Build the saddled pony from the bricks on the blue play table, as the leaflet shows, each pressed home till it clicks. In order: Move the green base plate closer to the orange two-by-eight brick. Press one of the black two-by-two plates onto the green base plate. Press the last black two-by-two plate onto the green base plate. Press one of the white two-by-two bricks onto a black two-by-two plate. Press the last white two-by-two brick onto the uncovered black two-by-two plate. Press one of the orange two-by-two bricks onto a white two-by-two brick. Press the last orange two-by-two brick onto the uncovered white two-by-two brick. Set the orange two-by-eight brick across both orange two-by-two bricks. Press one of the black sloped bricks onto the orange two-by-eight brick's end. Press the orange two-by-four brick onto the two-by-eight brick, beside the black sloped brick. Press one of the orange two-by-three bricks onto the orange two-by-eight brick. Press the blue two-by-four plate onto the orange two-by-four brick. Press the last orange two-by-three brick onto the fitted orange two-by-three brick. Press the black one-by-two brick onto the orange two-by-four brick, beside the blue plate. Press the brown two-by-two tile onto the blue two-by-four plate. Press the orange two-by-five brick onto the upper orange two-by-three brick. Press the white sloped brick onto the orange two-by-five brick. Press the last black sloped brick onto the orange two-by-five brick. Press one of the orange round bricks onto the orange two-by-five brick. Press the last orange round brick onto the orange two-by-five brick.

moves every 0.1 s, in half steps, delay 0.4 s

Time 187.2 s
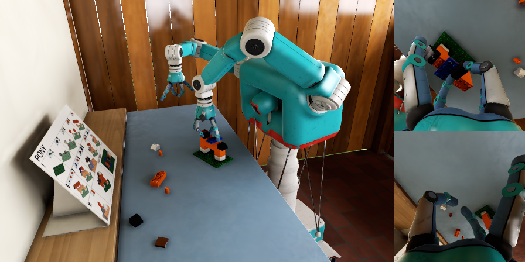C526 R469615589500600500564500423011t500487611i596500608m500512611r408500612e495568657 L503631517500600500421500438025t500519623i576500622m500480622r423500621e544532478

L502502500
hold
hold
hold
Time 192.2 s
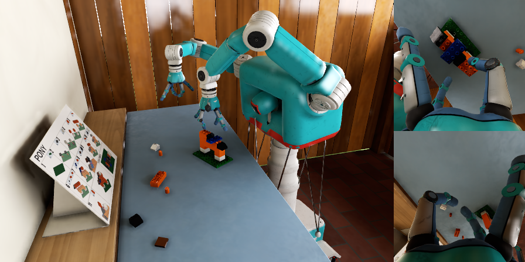C526 R469615589500600500564500423011t500487611i596500608m500512611r408500612e495568657 L506625524500600500423500436047t500530623i592500612m500470624r407500611e547529482

L502498500 B500500482
L504498503 B499500467
R503496505 B499499455
B499497446
B499496438
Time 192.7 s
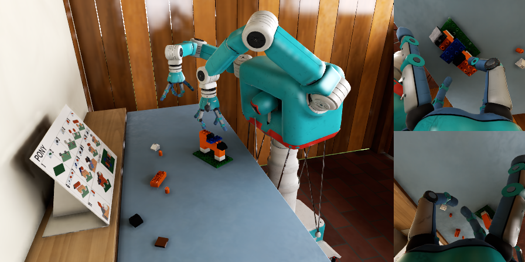C526 R469615590500600500563500422011t500487611i596500608m500512611r408500612e495568658 L506626524500600500422500437047t500530623i592500612m500470624r407500611e547529482

L500498502 B499494430
R502498502 B500492428
B499489428
L498498500 B499487430
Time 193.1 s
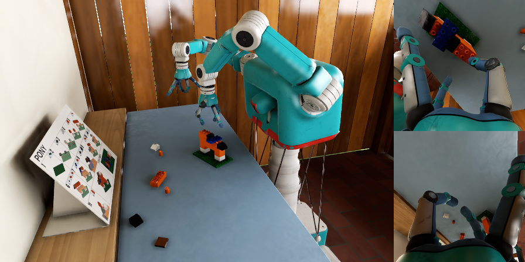C526 R476614604500600500553500416011t500487611i596500608m500512611r408500612e511568668 L505625534500600500415500447047t500530623i592500612m500470624r407500611e540529487

B499485432
B499482439
B500480447
B501478455
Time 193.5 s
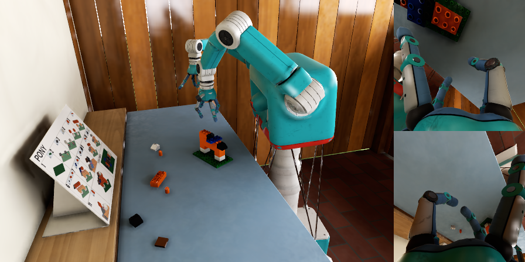C526 R493615628500600500532500405011t500487611i596500608m500512611r408500612e539568680 L505625553500600500405500468047t500530623i592500612m500470624r407500611e528529498

B502476468
R497498499 L499498498 B503475479
hold
hold
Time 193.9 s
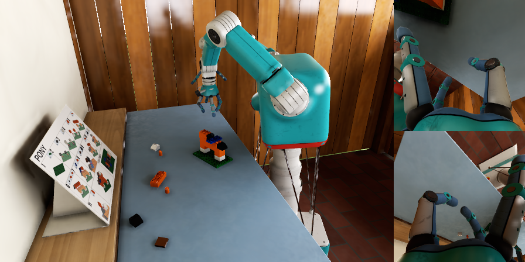C526 R508614641500600500516500401011t500487611i596500608m500512611r408500612e565568686 L507625566500600500401500484047t500530623i592500612m500470624r407500611e521529509

R501496497
hold
hold
hold
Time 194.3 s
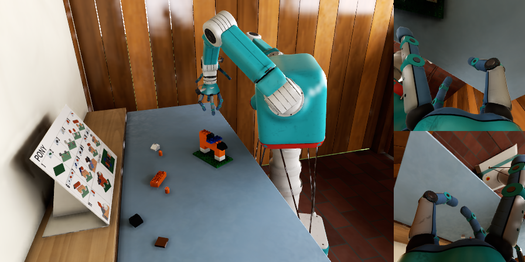C526 R515615646500600500509500400011t500487611i596500608m500512611r408500612e575568687 L509625571500600500400500491047t500530623i592500612m500470624r407500611e518529513

hold
hold
hold
hold
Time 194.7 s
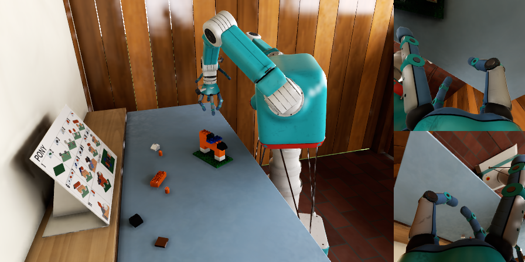C526 R514615646500600500509500400011t500487611i596500608m500512611r408500612e575568687 L509625571500600500400500491047t500530623i592500612m500470624r407500611e518529513

B500500500 E505501
E524500
E555499
E588497
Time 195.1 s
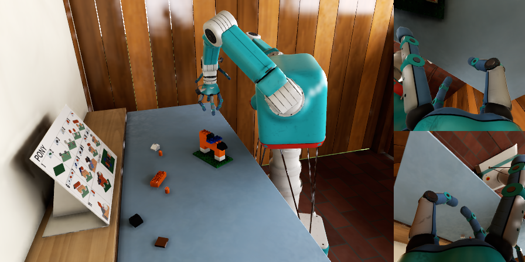C526 R514614646500600500509500400011t500487611i596500608m500512611r408500612e574568687 L509625570500600500400500491047t500530623i592500612m500470624r407500611e518529513

E612496
R501496498 E621496
E611496
R502498500 E584497
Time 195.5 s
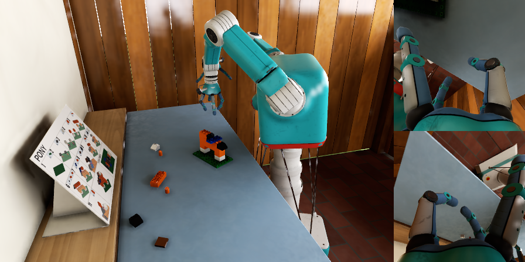C526 R515614646500600500509500400011t500487611i596500608m500512611r408500612e575568687 L509625571500600500400500491047t500530623i592500612m500470624r407500611e519529513

E550499
hold
hold
hold
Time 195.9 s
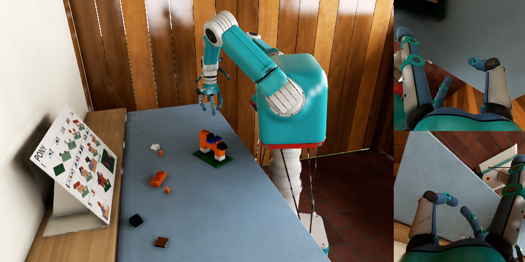C526 R514614645500600500509500400011t500487611i596500608m500512611r408500612e574568687 L509625570500600500400500491047t500530623i592500612m500470624r407500611e518529513

hold
hold
hold
Li503500497
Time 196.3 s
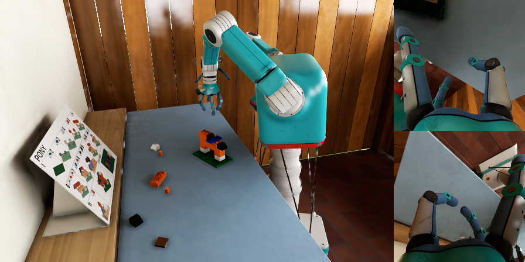C526 R514615646500600500509500400011t500487611i596500608m500512611r408500612e574568687 L509625570500600500400500491047t500530623i592500612m500470624r407500611e518529513

Lt500508502m500492502
Lt500520503m500477503
Lt500532502i506500495m500465501
Lt500534497m500466497
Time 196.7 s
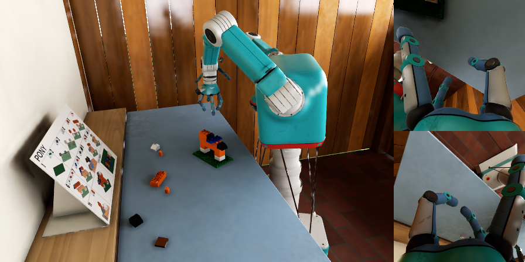C526 R514615646500600500509500400011t500487611i596500608m500512611r408500612e574568687 L508625570500600500400500491047t500530623i592500612m500470624r407500611e518529513

Lt500522496i503500497m500478496
Lt500511497i502500498
hold
Li501500499
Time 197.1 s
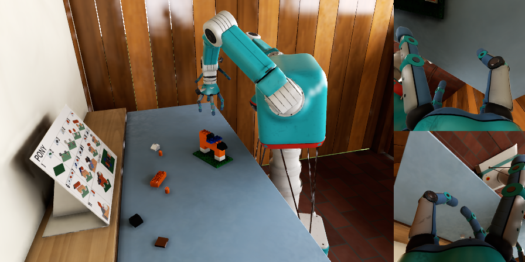C526 R514615646500600500509500400011t500487611i596500608m500512611r408500612e574568687 L509625570500600500400500491100t500556627i594500611m500443627r407500611e518529513

hold
L501498492t500493500m500506500r497500497
L493500470500502500500t500487500m500512500
L485502444500504500500t500488500m500511500
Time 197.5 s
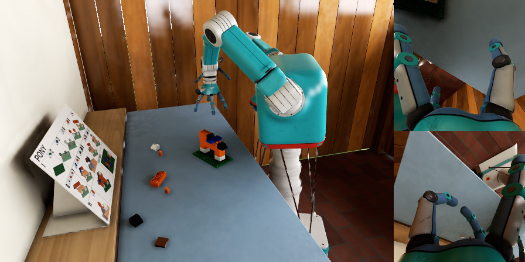C526 R514615646500600500509500400011t500487611i596500608m500512611r408500612e574568687 L509625570500600500400500491126t500573623i596500608m500428623r407500611e518529513

L479506417500504500500t500491500m500510500
L475506399500506500500t500494500m500511500
L470506387499508502500t500495500m500511500
L468508382499506502500t500495500m500511500
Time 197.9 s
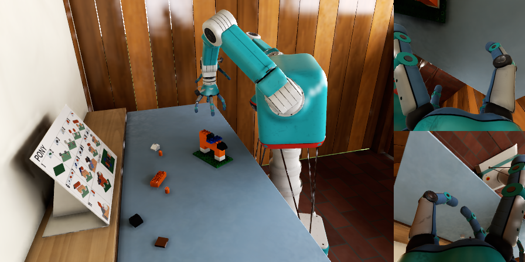C526 R514615646500600500509500400011t500487611i596500608m500512611r408500612e574568687 L507626566500600500400500492113t500563623i596500608m500437624r407500612e518528511

L470508382500506500500t500494499m500511498
L470510380498506499500t500493500m500511495e482506395
L470514380498506499500t500492500m500512491e473530373
L470516382500506500500t500492499m500513490e473552354
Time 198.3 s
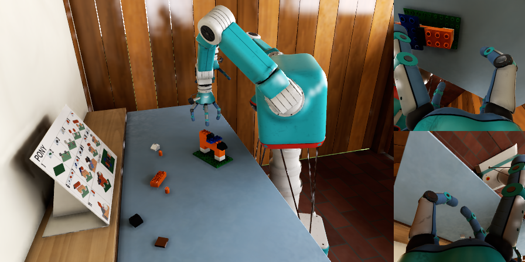C526 R514615646500600500509500400011t500487611i596500608m500512611r408500612e574568687 L502628546500600500400500496094t500555624i596500608m500448624r407500612e514524495

L468516382499506502500t500492497m500510493e486568346
L470514382497506501500t500491493m500504496e503582347
L470514382498506499500t500489491m500503499e522582358
L469516380500506500500t500489492m500502499e542574375
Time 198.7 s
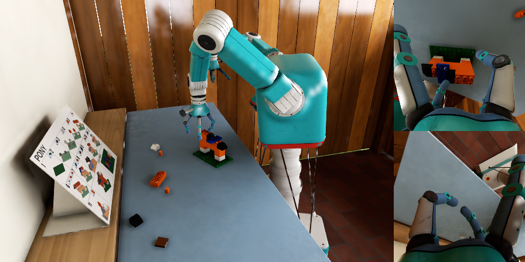C526 R514615646500600500509500400011t500487611i596500608m500512611r408500612e574568687 L495631517501600501400501501068t500546623i596500608m500464617r407500612e510526470

L470516380499506502500t500491498i498500502m500509496r497500498e556558396
L470516380497506501500t500503502i500500501m500501500r496500497e560548417
L470516382498506499500t500502498m500498501e560544429
L470516380500506500500t500500497e556536445
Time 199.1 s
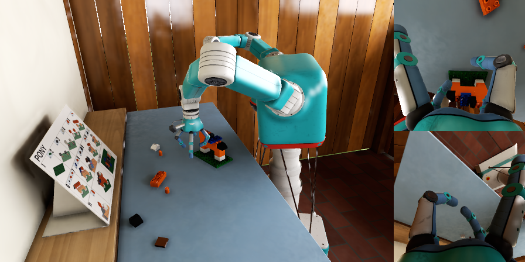C526 R514614646500600500509500400011t500487611i596500608m500512611r408500612e574568687 L488635491501600500400501506048t500533615i596500608m500472612r407500612e511543437

L470516380500506500500m500499500
L472516383500506500500t500496498i499500500m500508496r501500500
L471516385499508502500t500498499i502500498m500499500r499500499
L471516385499508502500t500499500i503500497m500498501r497500498
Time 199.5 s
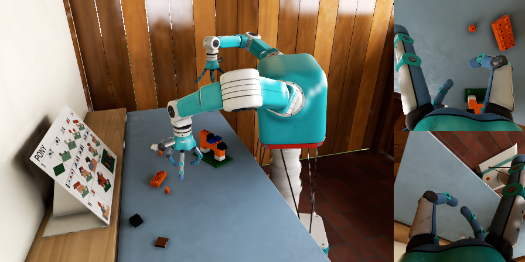C526 R514615646500600500509500400011t500487611i596500608m500512611r408500612e574568687 L482639465500600500401500511044t500531613i595500609m500474611r405500610e524555417

L471514385500506500500i502500498m500496502r498500498
L470514387498506499500i502500498r498500498
L474514396497508501500
L477514410499508502500i502500498
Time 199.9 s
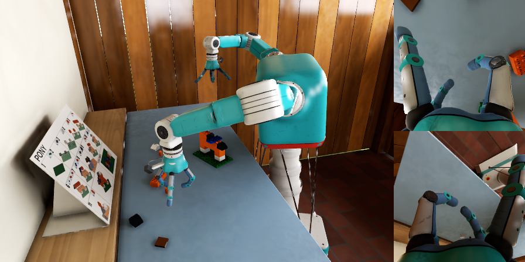C526 R514615646500600500509500400011t500487611i596500608m500512611r408500612e574568687 L475644439500600501401500516038t500527611i593500611m500475610r407500611e534560409

L481512426499508502500
L485512444500506500500
L491514465500504500500i504500496
L496514482
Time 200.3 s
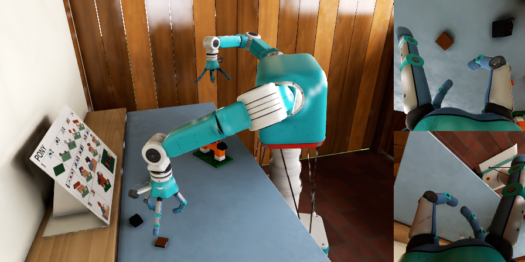C526 R514615646500600500509500400011t500487611i596500608m500512611r408500612e574568687 L469647415500600500402500521041t500527611i593500612m500473611r404500609e534562408

L500508494
L500502500
hold
L502498501
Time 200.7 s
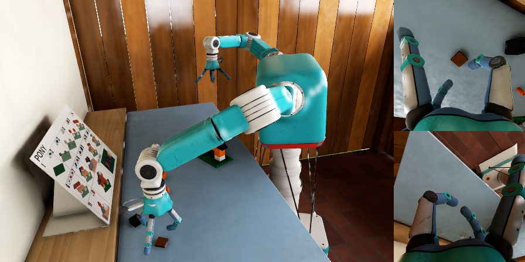C526 R514615646500600500509500400011t500487611i596500608m500512611r408500612e574568687 L466650404500600500403500524041t500527611i592500612m500473611r404500609e531564409

hold
hold
L500498500500514500500
L502498501500532500500
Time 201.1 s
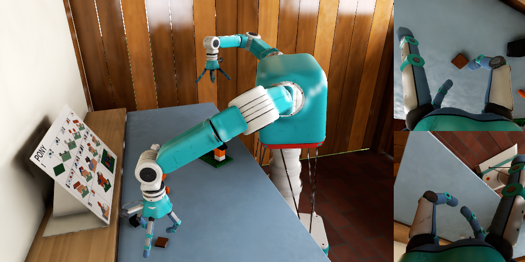C526 R514615646500600500509500400011t500487611i596500608m500512611r408500612e574568687 L466652404500600500403500524041t500527611i592500612m500473611r404500609e530565409

L502498501500558500500
L502496501499582502500
L502498501499592502500
L502498501500594500500
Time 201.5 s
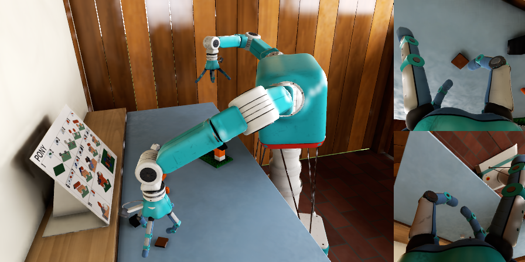C526 R514615646500600500509500400011t500487611i596500608m500512611r408500612e574568687 L466652404500600500405500532041t500527611i592500612m500473611r404500609e530565409

L502498501500594500500e495498503
L502498501500592500500
L502496501500590500500
L504498499498582499500
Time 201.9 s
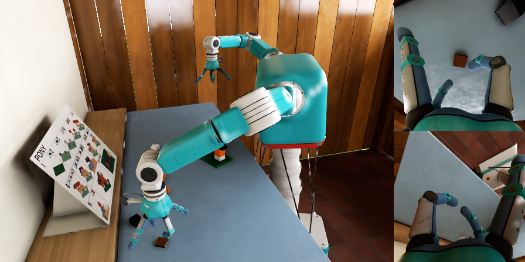C526 R514615646500600500509500400011t500487611i596500608m500512611r408500612e574568687 L466652404499600500434500575041t500527611i592500612m500473611r404500609e531566409

L502498501500556500500
L502496501500526500500
L502498501500510500500
hold
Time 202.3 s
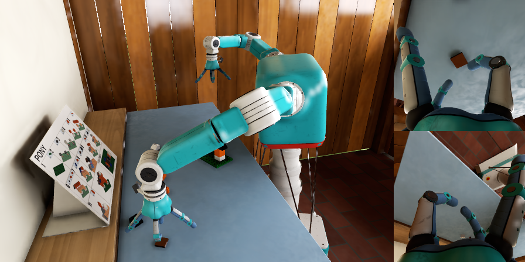C526 R514615646500600500509500400011t500487611i596500608m500512611r408500612e574568687 L467652404500600500505500600041t500527611i592500612m500473611r404500609e531566409

L500498500
hold
hold
hold
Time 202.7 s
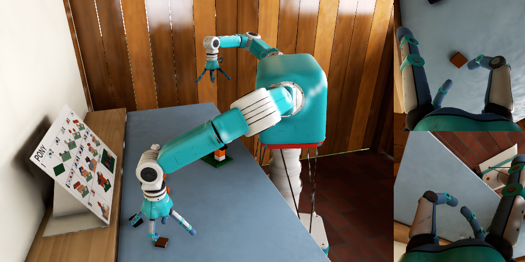C526 R514615646500600500509500400011t500487611i596500608m500512611r408500612e574568687 L467652404500600500525500597041t500527611i592500612m500473611r404500609e531566409

L500510500
L498526499
L498536499
L500540500
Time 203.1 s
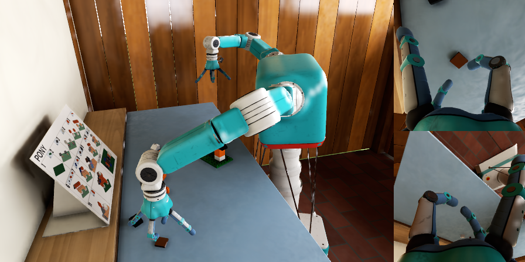C526 R514615646500600500509500400011t500487611i596500608m500512611r408500612e574568687 L467652404500600500525500597041t500527611i592500612m500473611r404500609e531566409

L500536500
L501530498499500502500
L502522501
L502514501
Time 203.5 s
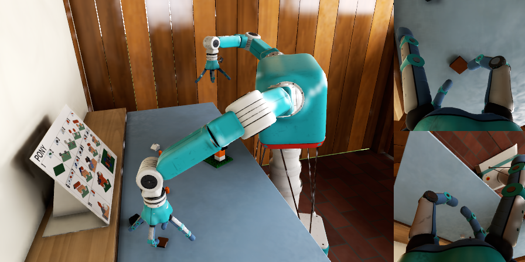C526 R514615646500600500509500400011t500487611i596500608m500512611r408500612e574568687 L466657404500600500525500597041t500527611i592500612m500473611r404500609e528568410

L500506500
Li505500496
hold
Lt500501501i503500497m500499501
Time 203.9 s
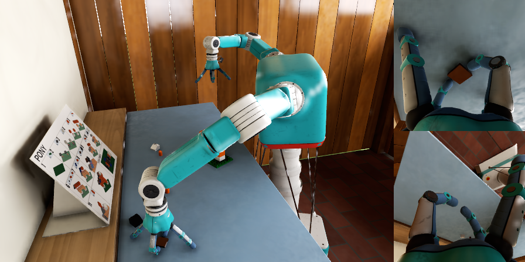C526 R514615646500600500509500400011t500487611i596500608m500512611r408500612e574568687 L466665404500600500525500597041t500527611i592500612m500473611r404500609e526570410

Lt500496501i502500498m500503501
Lt500495501m500504501
hold
Lt500497501m500504501
